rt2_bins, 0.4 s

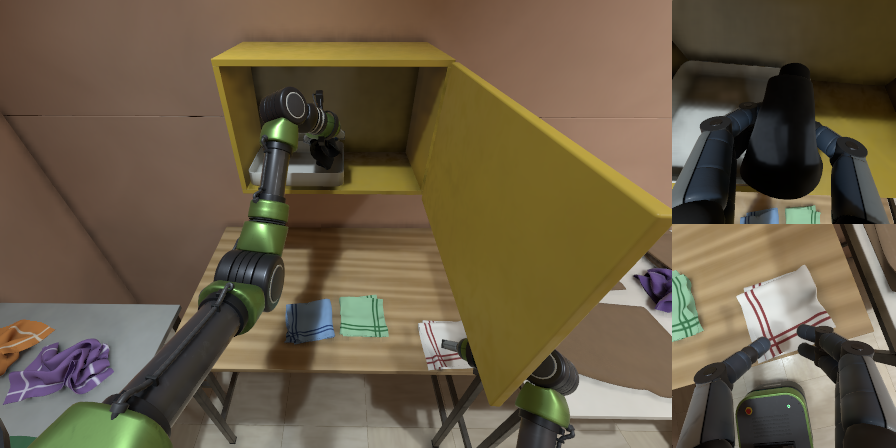R 526 -256 868, 53 3 -85, -10 -99 -9, 29, tips 0 -24 145, 12 22 146, -12 22 146. L 888 142 1248, 79 9 -61, 10 -99 -1, 21, tips 0 19 146, 12 -18 147, -12 -19 147. Base. Head 7 39. Camera 120 10 1575, 77 10 -63, 13 -99 0

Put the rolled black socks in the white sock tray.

0 128 128 128 128 128 128 196 128 128 128 128 128 128 128 128 128 143 130 112 127 139 129 244 128 128 128 128 128 128 128 128 128 128 128 128 128 128
